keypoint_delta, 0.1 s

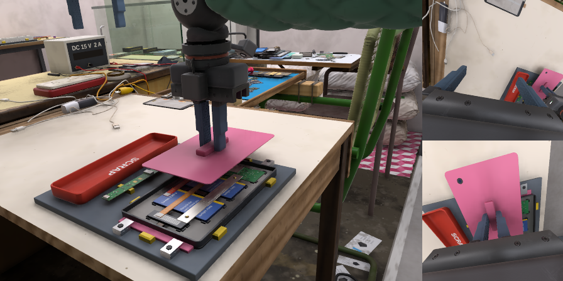R -10 200 498, 0 100 -1, 82 0 -57, 17. L -235 19 742, 0 100 0, 88 0 -48, 110. Camera 253, -2 37 93, 100 6 0

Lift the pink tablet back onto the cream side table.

R508500552513499492486499511 L500499499500500501500500501
